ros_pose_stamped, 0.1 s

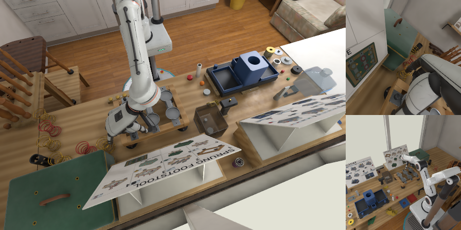R 719 -215 119, -1 0 -100, 0 -100 0, 100, tips 21 -16 175, 22 149 176, 9 62 105, -14 57 93, -30 55 85. Base. Camera 1023 -87 798, -44 13 -89, 33 94 -2
pose: {position: {x: 0.7191, y: -0.2147, z: 0.1187}, orientation: {x: -1.000, y: 0.000, z: 0.005, w: 0.001}}
gripper: {position: 0.1002}
thumb: {thumb_x: 0.0215, thumb_y: -0.0160, thumb_z: 0.1751}
index: {index_x: 0.0218, index_y: 0.1487, index_z: 0.1761}
middle: {middle_x: 0.0092, middle_y: 0.0622, middle_z: 0.1050}
ring: {ring_x: -0.0143, ring_y: 0.0575, ring_z: 0.0933}
little: {little_x: -0.0303, little_y: 0.0553, little_z: 0.0848}
base: {forward: 0.0000, left: 0.0000, turn_left: 0.000}

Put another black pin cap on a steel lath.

pose: {position: {x: 0.7189, y: -0.2101, z: 0.1251}, orientation: {x: -1.000, y: -0.009, z: 0.005, w: 0.001}}
gripper: {position: 0.0967}
thumb: {thumb_x: 0.0215, thumb_y: -0.0105, thumb_z: 0.1762}
index: {index_x: 0.0217, index_y: 0.1461, index_z: 0.1773}
middle: {middle_x: 0.0092, middle_y: 0.0618, middle_z: 0.1048}
ring: {ring_x: -0.0144, ring_y: 0.0576, ring_z: 0.0935}
little: {little_x: -0.0299, little_y: 0.0552, little_z: 0.0847}
base: {forward: -0.0001, left: 0.0000, turn_left: 0.000}
